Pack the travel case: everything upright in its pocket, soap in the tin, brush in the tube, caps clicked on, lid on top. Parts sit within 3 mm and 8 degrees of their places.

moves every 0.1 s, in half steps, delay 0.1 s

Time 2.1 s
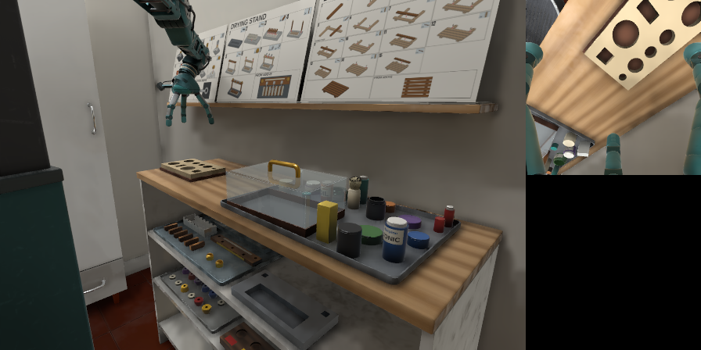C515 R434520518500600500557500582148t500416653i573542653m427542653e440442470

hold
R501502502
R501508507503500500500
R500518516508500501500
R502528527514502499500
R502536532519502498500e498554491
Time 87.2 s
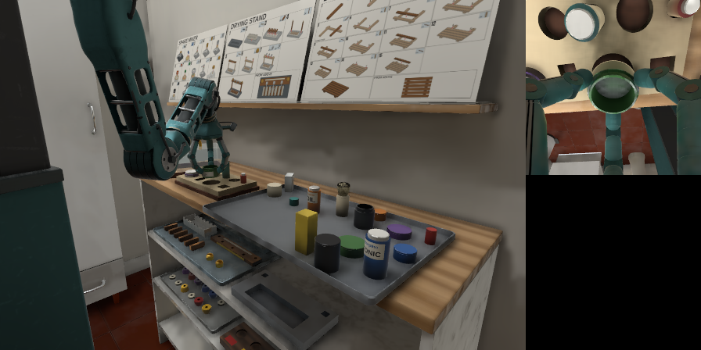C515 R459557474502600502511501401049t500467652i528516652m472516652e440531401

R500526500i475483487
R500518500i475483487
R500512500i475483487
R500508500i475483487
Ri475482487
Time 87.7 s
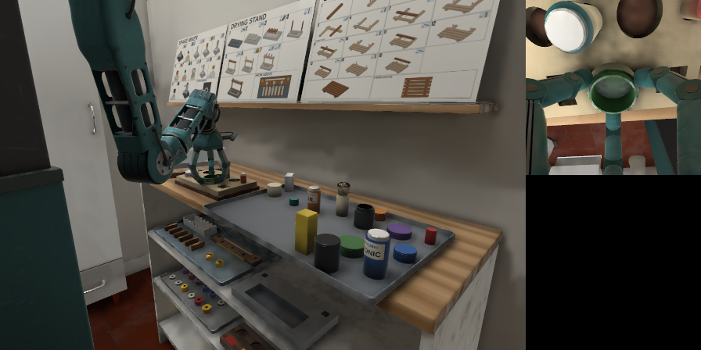C515 R459561474502600502511502401049t500467652i528516652m472516652e440532399

Ri475482487
Ri475482487
Ri475482487
Ri475482487
Rt500511497i487491495m513492496
Rt500501500i499500500m501500500
Rt500499500i501500500m499500500
Rt500499500i501501500m499501500
Rt500498500i501501500m498501500
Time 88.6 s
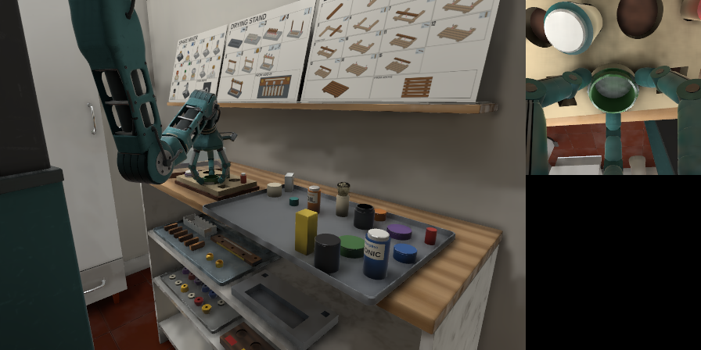C515 R459561474502600502511502401053t500465652i530517653m471517652e440532399

Rt500498499i502501499m497502500
Rt500491500i508505500m491505501
R500502500t500491500i510506500m488507501
Rt500494500i507504500m487507501
Rt500498500m488507501
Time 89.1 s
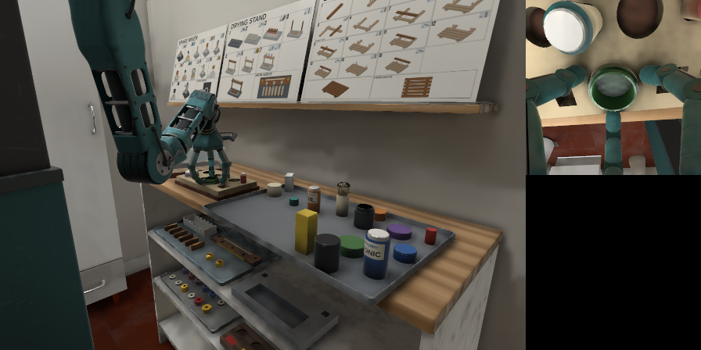C515 R459561474502600502511502401069t500456652i538522653m465520652e440532399

Ri499500500m493504501
Rm501499500
R500498500m504498500
R500492500m504497500
R507482497502496500500
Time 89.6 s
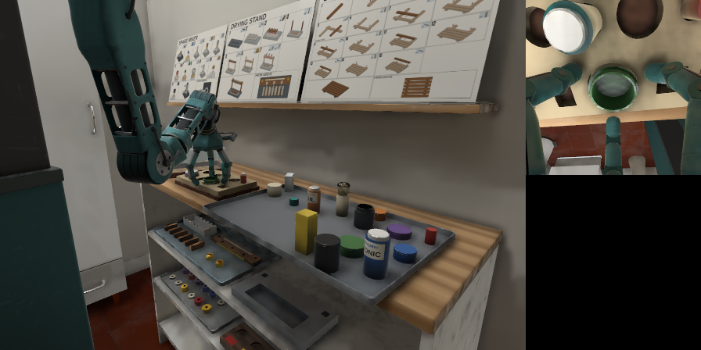C515 R459561474502600502511502401075t500455652i539522652m459524653e440532399

R516472493503490496500
R533464484501482494500
R553458475502472490500
R574462470500466488500
R590470473499464486500
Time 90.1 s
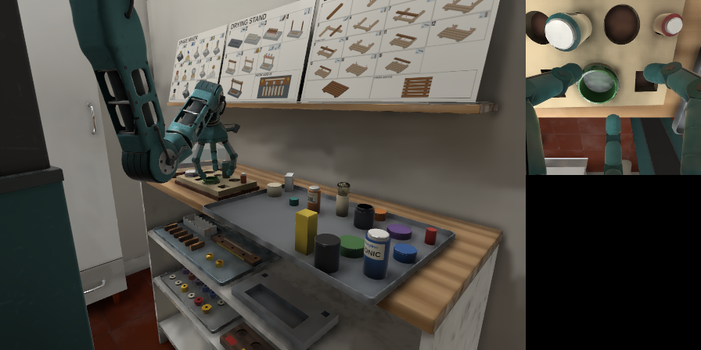C515 R467553470507600505526503404073t500455652i538522652m461523653e444531401

R601480479495464483500
R610490487493464483500
R613496494493464483500
R616502496493466483500
R612506499495468485500
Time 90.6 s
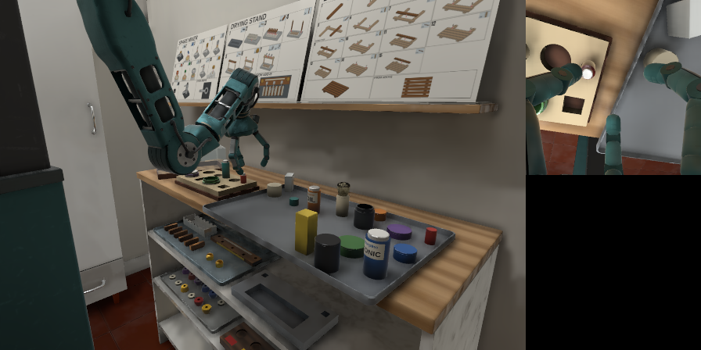C515 R495549466520598505556493417073t500455652i538522652m461523653e457527408

R605512502496472487500
R589514504499476492500
R567512502501482496500
R540508501500488498500
R516504499
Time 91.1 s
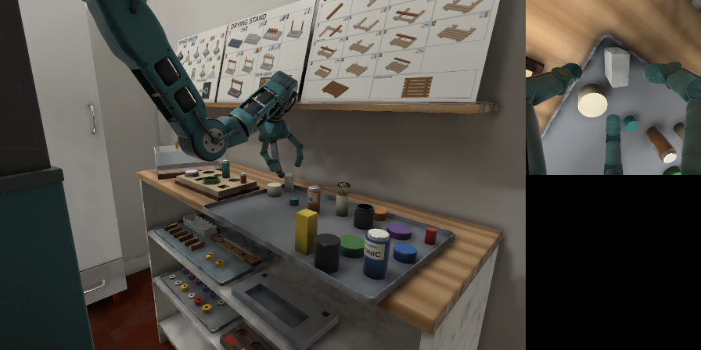C515 R518552466525596508571487431073t500455652i538522652m461523653e469521412

hold
hold
hold
R500512502500506498500t500505500i495497500m505497500
R500526502500510498500t500511500i490494500m510494500
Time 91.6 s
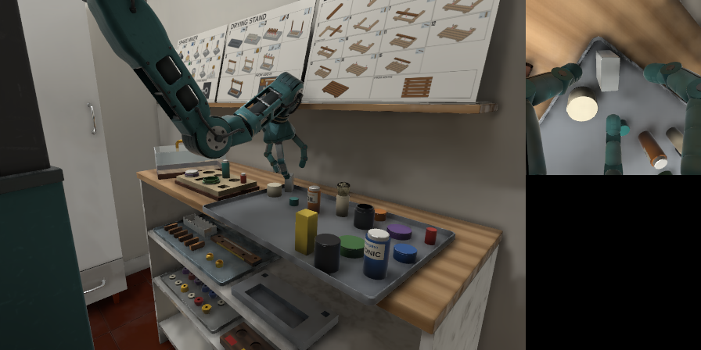C515 R519553466526596508572487432073t500455652i538522652m461523653e469521412

R498530502500510500500t500512500i490494500m511494500
R500526500500508500500t500512500i489494500m511494500
R500520500t500512500i489494500m511494500
R500516500t500512500i489494500m511494500
Rt500512500i490494500m511494500
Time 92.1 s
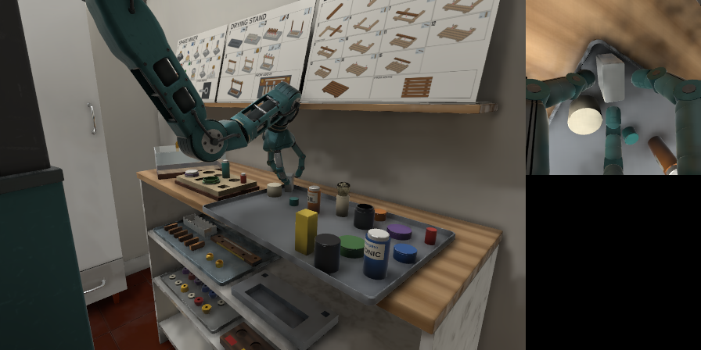C515 R519559466527596506567486427038t500473652i523513653m476514653e467523411

Rt500507498i490494496m510494496
Rt500517492i478487487m522487487
Rt500525484i468481475m530483476
R500500500t500525485i470483478m526485481
Rt500519489i477487485m517490489
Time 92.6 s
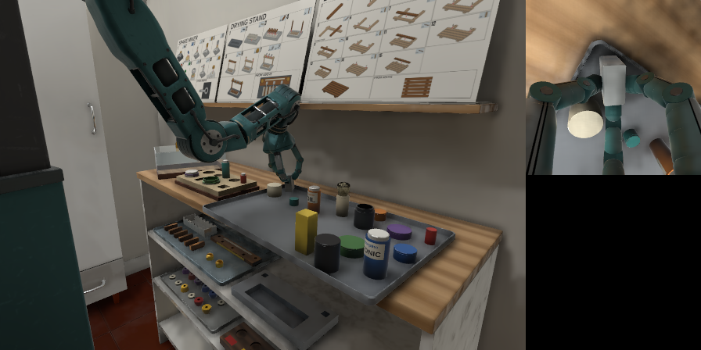C515 R519560466527596506567486427017t500481651i516509651m489506648e467523410

Rt500519490m515491491
R498498502i477486485
R487486504500500498500i477486485
R475472506501500494500
R458456507501502492500
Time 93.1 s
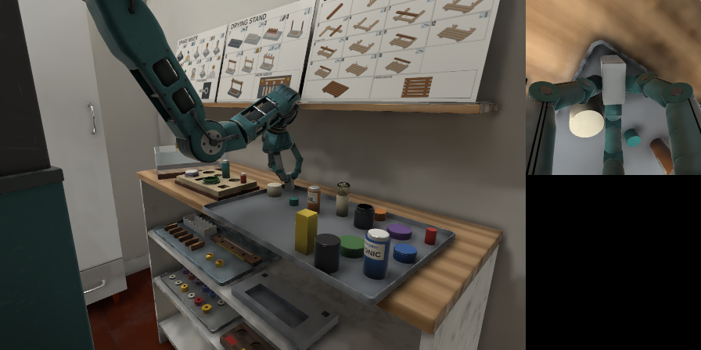C515 R518558467528596507567486427017t500481651i516509651m489506649e465523410

R444446508501504492500t500521489i476484484m517490489
R429446510501508494500t500524486i473482480m520488486
R421450510503512496500t500526484i470481477m523486483
R415452511502518500500t500528483i469480475m524485481
R410452517503522505500i469480475m524485482
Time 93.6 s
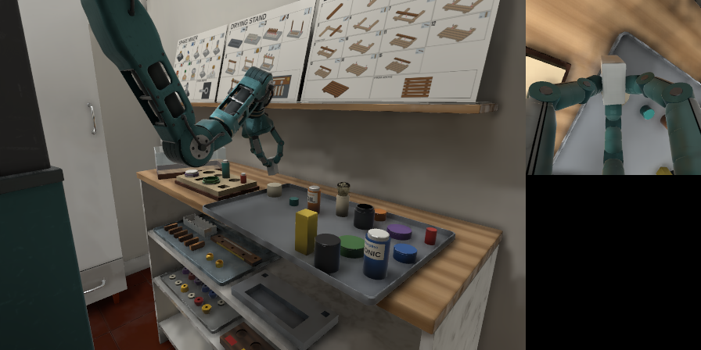C515 R501545469534594506561484422017t500481651i516509651m489506649e456526411

R405458522503526507500i469479475m524485482
R400466525503528507500i469479475m523485482
R397474529501528506500i469479475m523486482
R397482531499528506500i469479475m523486483
R397490531499526506500i469479475m523486483
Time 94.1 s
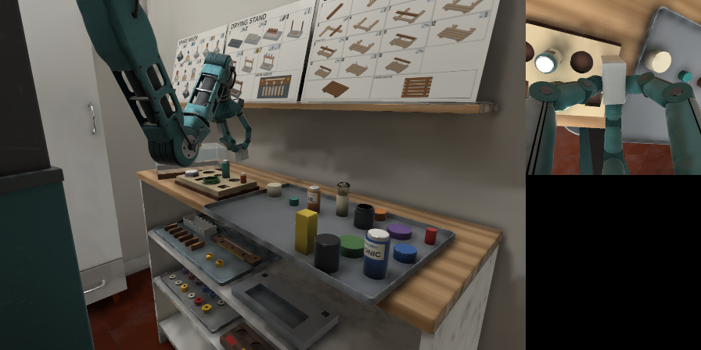C515 R476536475530595500542487410016t500481651i516509651m489506649e447526417

R397496529499524504500i469479475m523486483
R402502527497520504500i469478475m523486483
R410504527498518502500i469478475m521486484
R429504522498514500500i469478474m518488487
R451504514500510500500i469477474m517488487
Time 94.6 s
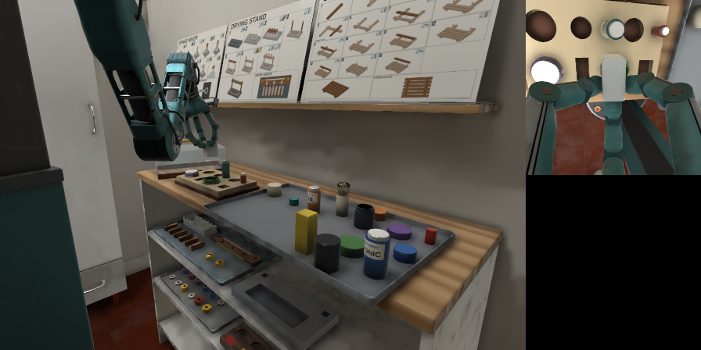C515 R451536482527596493523486404014t500481651i516509651m492504647e436524423

R477502506t501527483i470477474m517488487
Rt501527483i470477474m517489487
R502500500t501528483i470477474m517489488
Rt501528482i470476473m517489487
R500502500502500502500t501528482i469476473m517489488
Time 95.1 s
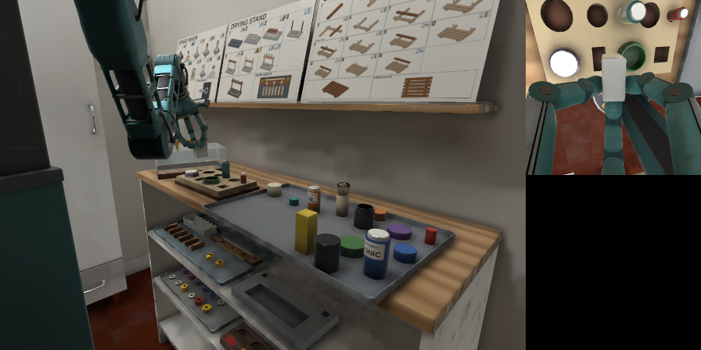C515 R446537484527596492521486403014t500482651i516509651m492504648e435524423

R503514496510498510500t501528482i469476473m516489488
R506526491519496520500t501528482i469476473m516489488
R508534487524494525500t501528482i469476473m516489489
R506538489526496525500t501528482i469476472m515489489
R503556492518498515500t501528482i469475472m515490489
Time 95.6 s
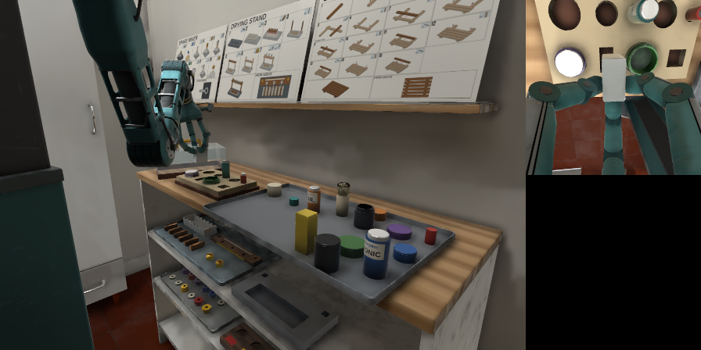C515 R447542482513599506524503403014t500482651i516509651m492505648e438529410

R501570496t501528482i469475472m515490489
R498554500t501528482i469475472m515490490
R500524502500500500500t501528482i469475472m514490490
R500506502t501528482i469475472m514490491
R502504498t501528482i469474472m514490491
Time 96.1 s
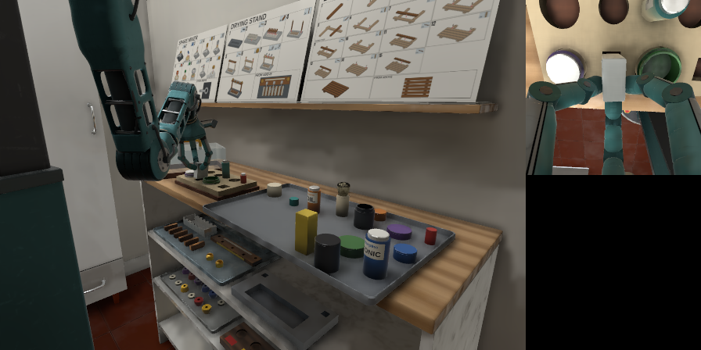C515 R447554482508599511524509403014t500482651i516509651m492505648e437531402

R505504497t501528482i469474471m514490491
R508502499t501528482i469474471m513490491
R506500501501500496500t501527483i469474471m513491491
R502502500499500492500t501527483i469474471m513491492
R498504500500500488500t501528483i469474471m512491492
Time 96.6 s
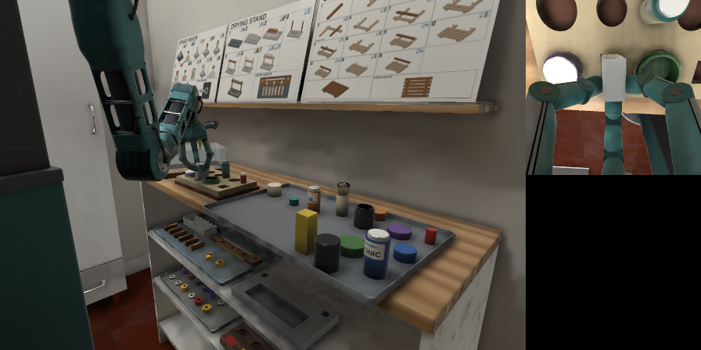C515 R447555482509599511525509403014t500481651i516509651m492505648e437532402

R496506499499500486500t501528482i469474470m512491492
R494510499499500484500t501528482i469473470m512491492
R494512499499500484500t501528482i469473470m511491492
R496514497t501528482i469473470m511492492
R498514498t501528482i470473470m511492493
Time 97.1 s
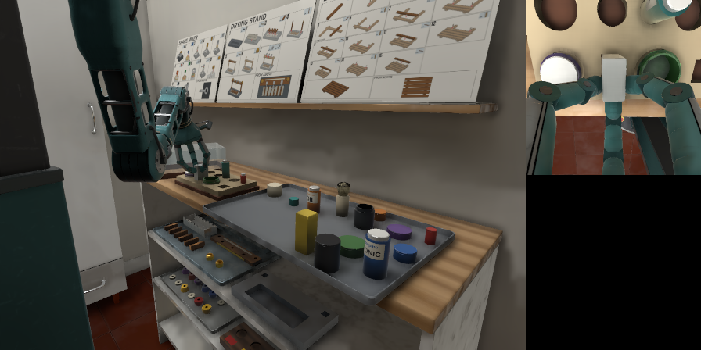C515 R446556482521597511525505403014t500482651i516509651m492505648e435532400

R500514498t501528482i470473470m510492493
R500512498t501528482i470473470m510492494
R500508498t501528482i471473471m510492494
Rt501528482i471473471m510492494
R500502498t501528482i471473471m509492494
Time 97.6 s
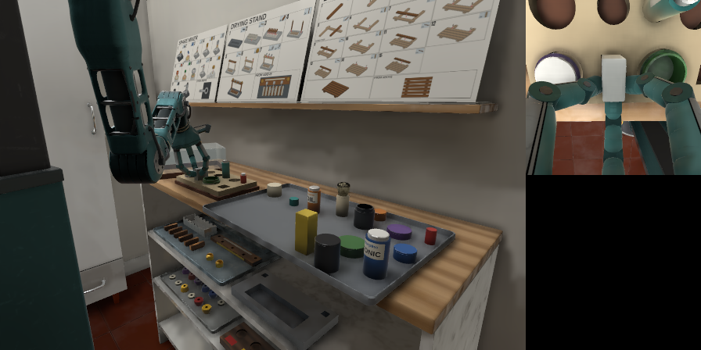C515 R446559482522597511525505403014t500482651i516509651m492505648e435532399

Rt502528482i471473471m509492494
Rt501522487i474481479m507494496
Rt500508497i491491495m502498499
Rt500499500i500500501m499500500
Rt500499500i501501500
R500502500t500499499i501501499m498501500
Rt500499499i501501499m498501500
Rt500495500i505503500m492505501
Rt500487501i511507501m485509503
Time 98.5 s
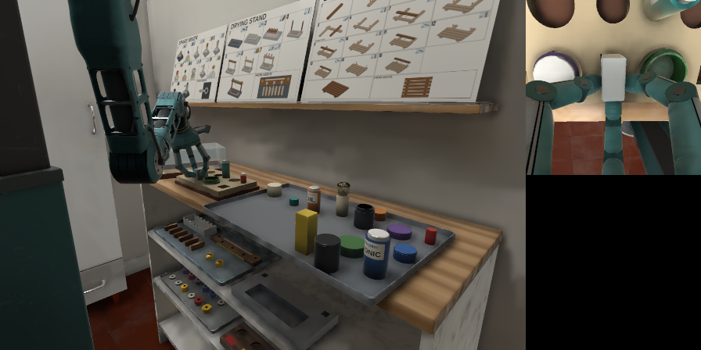C515 R446559482522597511525505403021t500478651i518511651m489506648e435532399

Rt500487501m485509503
Rt500494501i507504501m488507503
hold
hold
hold
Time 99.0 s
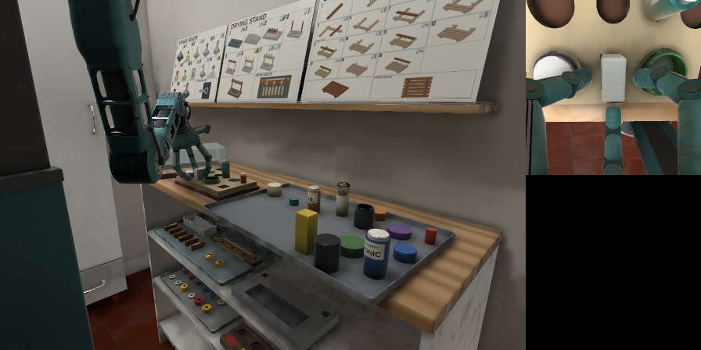C515 R446559482522597511525505403049t500467652i529517652m472516652e435532399

R502492498m499501500
R503482496
R502472498
R502466498
R516462491500502500500
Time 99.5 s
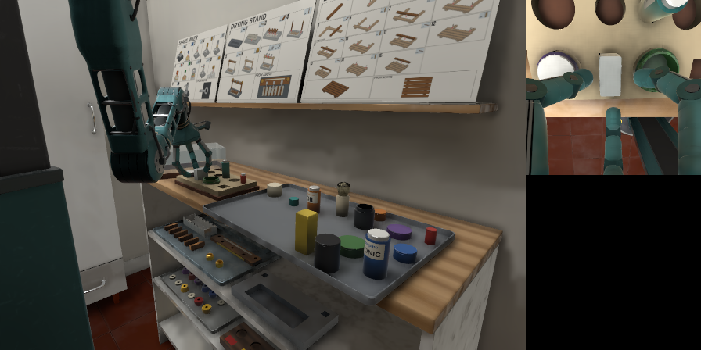C515 R446554482522597511525505403050t500467652i529517652m471517652e435532401

R532462477502504502500
R555456463501508504500
R572454450501510504500
R581460441501510504500
R584472436501510504500
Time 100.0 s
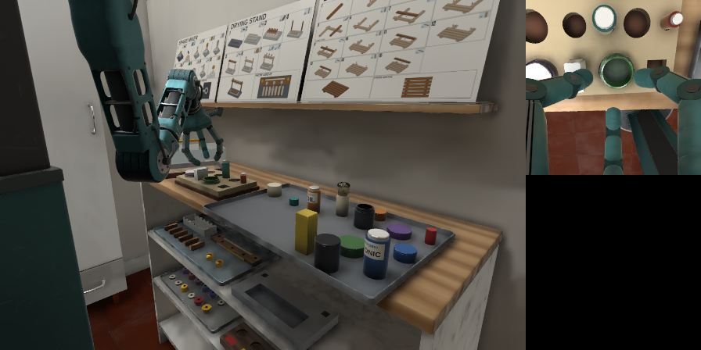C515 R461543471519597512519508402050t500467652i529517652m471517652e439532400

R587482434501512504500
R587488434499512504500
R587492434499510504500
R589494434500510502500
R589496433500510502500
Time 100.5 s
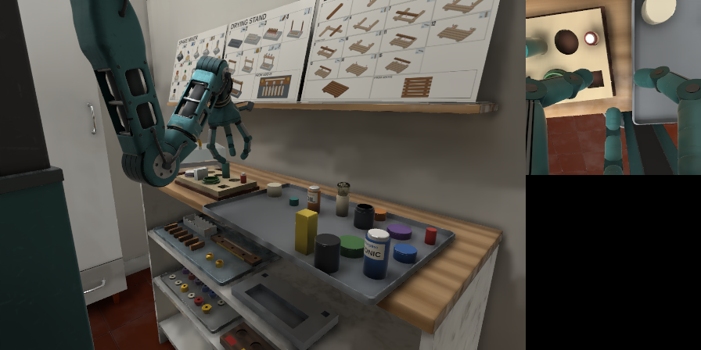C515 R483540454516598511510510401050t500467652i529517652m471517652e444532396

R587498432499510504500
R587500432499510504500
R587502432500512502500
R587502432500510502500
R585502432497510504500
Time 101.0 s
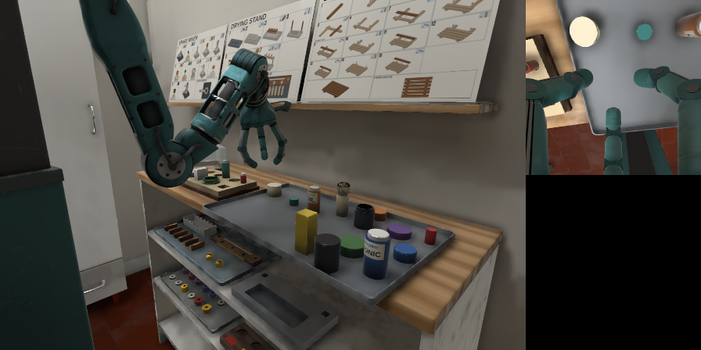C515 R506540437514598511500511401050t500467652i529517652m471517652e454531393

R588500430497510504500
R587502432497510504500
R587504432499508504500
R587506432497506504500
R587508432497506504500
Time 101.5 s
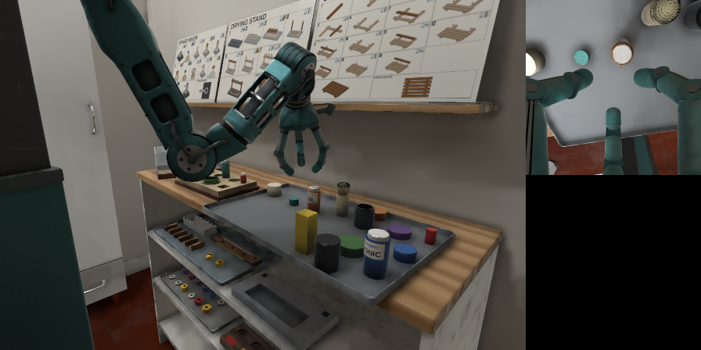C515 R528541419510599509493509401050t500467652i529517652m471517652e469526389

R587512434495506505500
R586520438495504507500
R585528444493502507500
R576540459493500507500
R564548473491498506500
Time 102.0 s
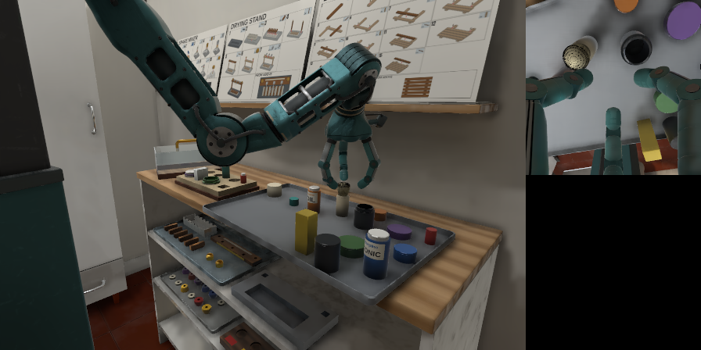C515 R550547403503600504489504401050t500467652i529517652m471517652e485517384

R545544488491498505500
R529534497493498503500
R514518502
R504506501
hold
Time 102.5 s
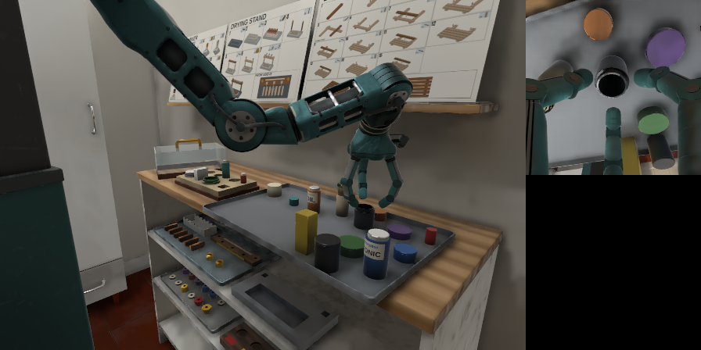C515 R557555402500600500491500400050t500467652i529517652m471517652e491512384

hold
R496516501500502500500
R492532501
R492536501
R498526500
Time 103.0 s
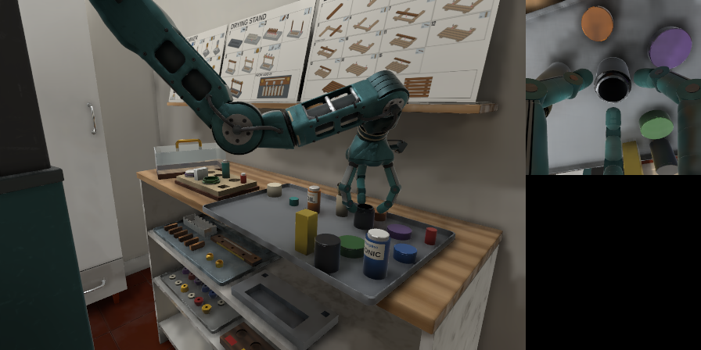C515 R556560402500600500490500401050t500467652i529517652m471517652e489514384

R500514500
hold
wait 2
R500502500t500504500i496498500m504498500
R500504500
R500504500t500504500m504498500
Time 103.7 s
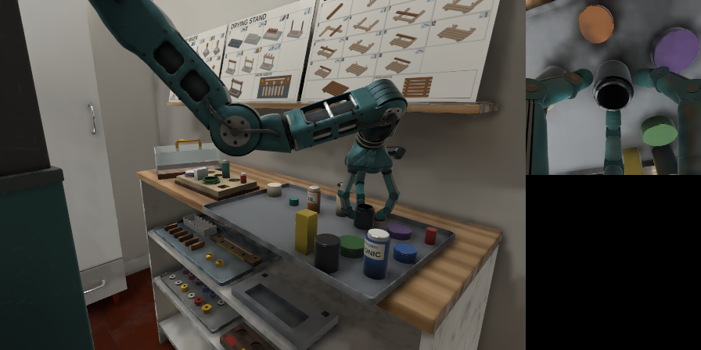C515 R556562402500600500490500401046t500469652i527516652m473516652e489514384

Rt500504500i496498500m504498500
Rt500504500i496498500m504498500
Rt500500501i499500500m501500500
Rt500511496i486492494m514492494
R498498500t500522489i473484484m527484484
R492482497502504500500t500527486i468481479m532481479
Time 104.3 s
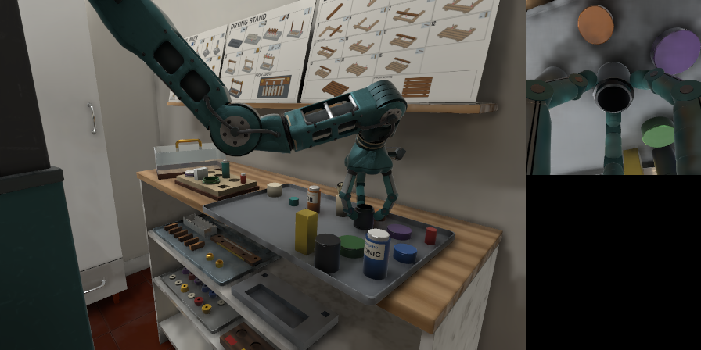C515 R556562402500600500490500401038t500473652i524514652m477513652e488514384

R485462493504508501500t500525488i470483482m530483481
R470444497504510501500m531482481
R454436508506510501500t500525487i470483481m531482480
R438438530506510499500
R424448550504506499500
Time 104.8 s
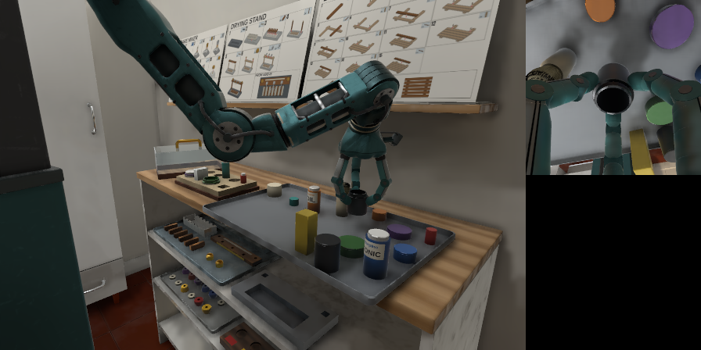C515 R549550402501600503483504402036t500474652i523513651m477513652e483519384

R419460567502502498500
R420470575502498498500
R421478581502494498500
R425482582500492500500t500526487i469482481m532481479
R426484584500492500500
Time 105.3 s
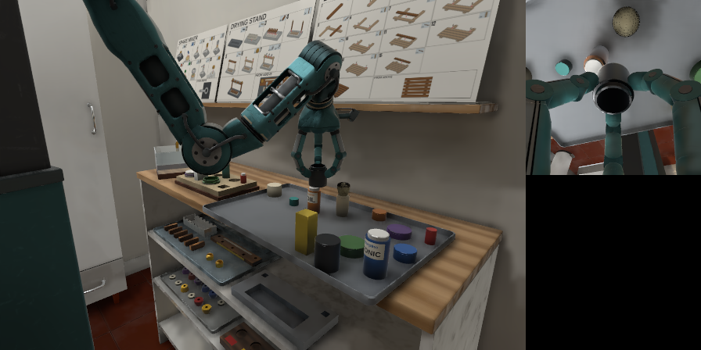C515 R528541420503600506484506402036t500474652i523513651m477513652e471525392

R428486585500490500500
R428486587500488500500
R428488587500486500500
R428488585500484500500
R426488584498482502500
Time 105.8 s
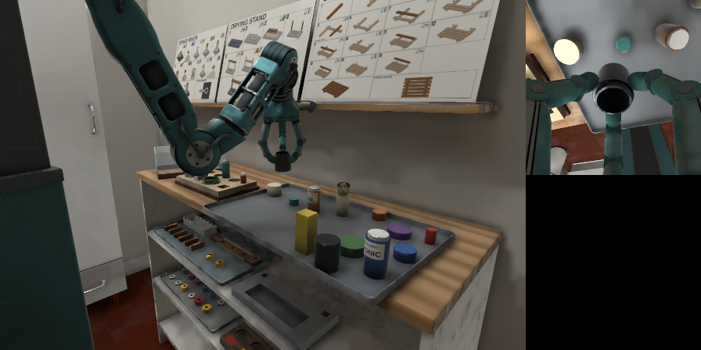C515 R509538442504600505494505400036t500474652i522513651m477513652e463527401

R428488585498482502500
R428488585498480502500
R428490583500480502500
R431492579500480502500
R434492576500480502500
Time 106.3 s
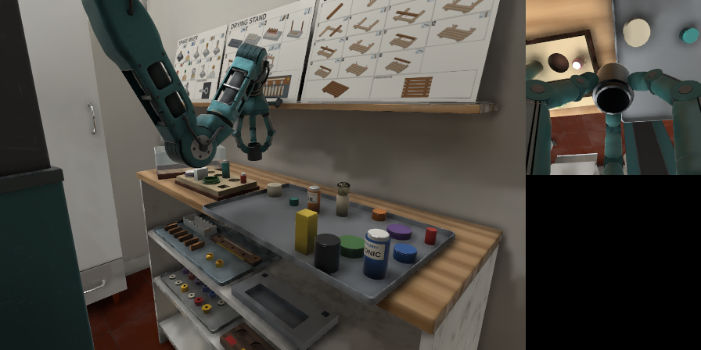C515 R490535464502600503511503401036t500474652i522513651m477513652e459525413

R434494574498480502500
R434496574500480502500
R435498572500480502500t500525487i470483481m531481479
R435500572500478500500
R434504574500478500500
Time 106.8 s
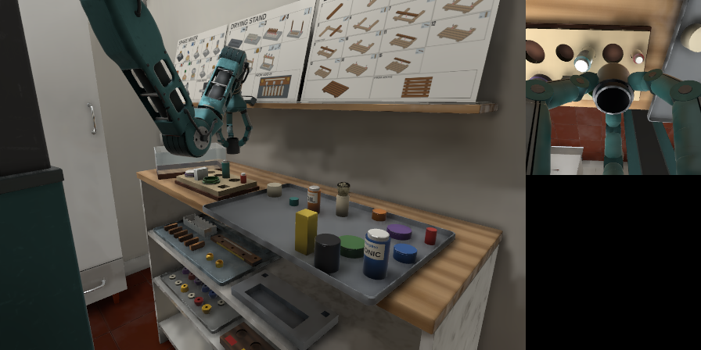C515 R473534483501600501529501404036t500474652i522513651m477513651e455521424

R434514574500476502500
R434522576500474502500
R439534570500474502500t500526487i469482481m532481479
R444542563500474500500
R459540548502480500500
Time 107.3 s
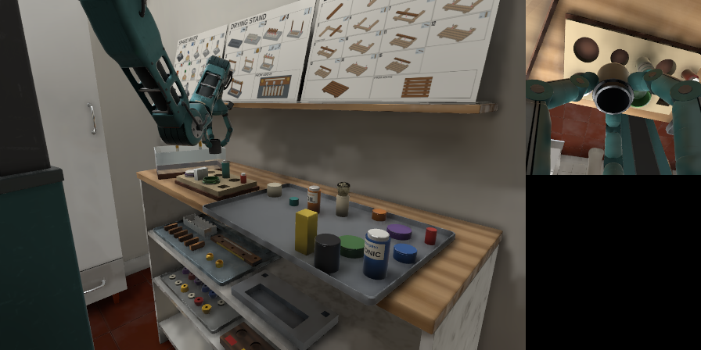C515 R457539502500600499549499413036t500474652i522513651m477513651e449516434

R474532532502486500500
R489518514502492502500
R497506504
hold
hold
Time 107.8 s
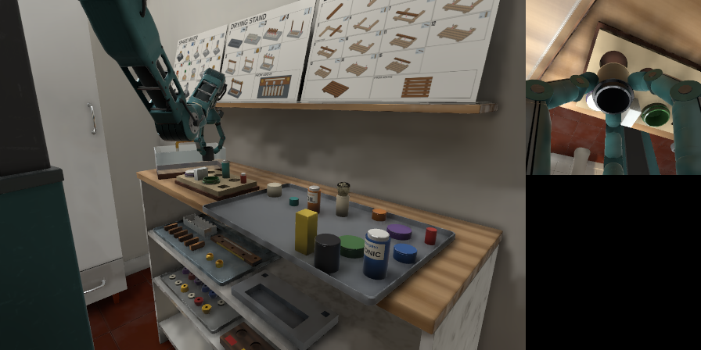C515 R451545508499600500557500418036t500474652i522513651m477513651e447515436

hold
hold
hold
R502500500
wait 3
R498528498502500498500
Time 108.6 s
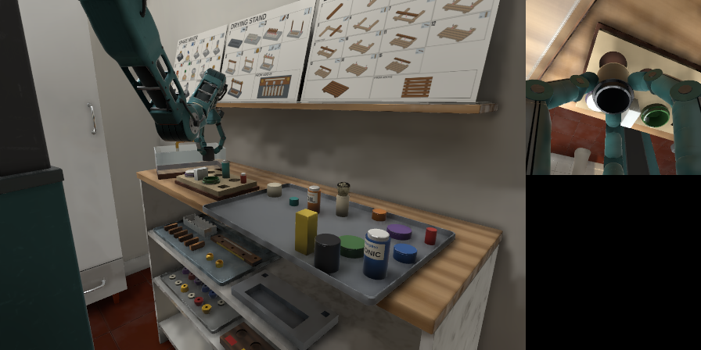C515 R452545508499600500557500418036t500474652i522513651m477513651e448515435

R496556497505500497500m531480479
R497560495m531480479
R500544500502500498500m531480479
R500528500i469483481m531480479
R500520500t500526486m531480479
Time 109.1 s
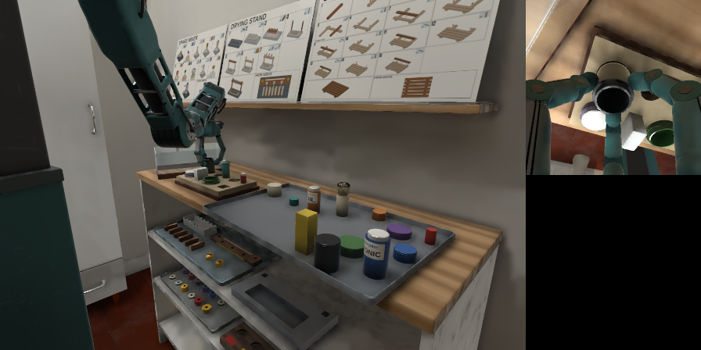C515 R451557507501600502557501418036t500474652i522513651m477513651e446519431

R500516500m531480479
R500518500m531480479
R500512500t500527486m532480478
Ri468482480m533479478
Rt500528485i468482479m533479477
